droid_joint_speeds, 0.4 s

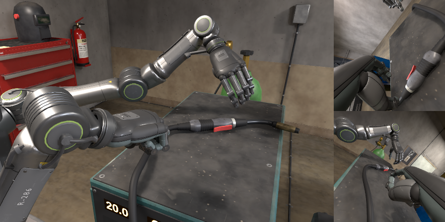R joints 83 1 72 54 -92 -17, 716 148 78, 12 36 -93, 29 88 38, 0, tips 39 93 112, 34 131 144, 6 48 76, -12 45 69, -26 45 65. L joints 86 51 39 56 -99 -75, 821 519 112, 40 21 -89, -46 89 0, 59, tips 18 -18 148, 25 -95 149, 4 -93 149, -15 -93 145, -32 -97 130. Torso joints 354. Camera 945 -241 385, -40 83 -40, 90 44 1

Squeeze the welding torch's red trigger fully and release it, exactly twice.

[0.00, 0.00, 0.00, 0.00, 0.00, 0.00, 1.00, 0.000, 0.000, 0.000, 0.000, 0.000, 0.000, 0.000, 0.000, 0.000, 0.000, 0.000, 0.000, 0.000, 0.000, 0.000, 0.05, 0.01, 0.06, 0.00, -0.08, 0.07, 0.46, 0.000, 0.000, 0.000, 0.001, 0.004, 0.000, 0.000, 0.000, 0.000, 0.000, -0.003, 0.000, 0.000, 0.000, 0.000, 0.000]
